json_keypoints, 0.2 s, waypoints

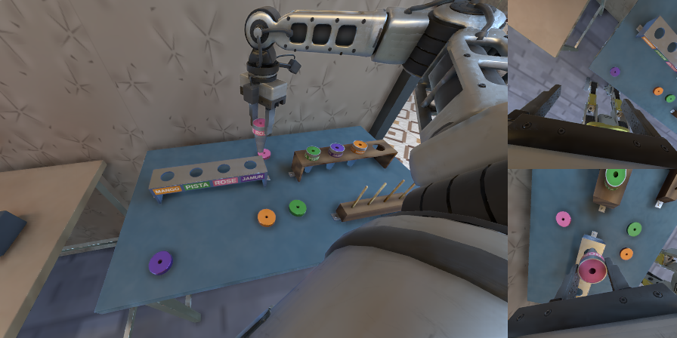R 443 -307 225, 0 0 -100, -99 -10 0, 45. L 357 188 351, 0 0 -100, 0 -100 0, 110. Base. Head -35 46. Camera 106 -46 494, 57 -40 -72, -57 -82 0
{"right": {"points": [443.4, -306.9, 345.2, 475.5, -303.6, 225.1, 410.4, -310.4, 225.3]}, "left": {"points": [357.0, 187.8, 471.4, 357.0, 122.9, 351.3, 356.9, 252.9, 351.4]}, "base": [0.0, 0.0, 0.000], "head": [-0.612, 0.801]}

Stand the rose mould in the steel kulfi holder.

{"right": {"points": [467.2, -253.7, 340.2, 494.9, -250.4, 220.3, 439.7, -256.2, 220.2]}, "left": {"points": [357.3, 187.8, 471.3, 357.3, 122.8, 351.4, 357.2, 252.8, 351.3]}, "base": [-0.1, 0.0, 0.000]}
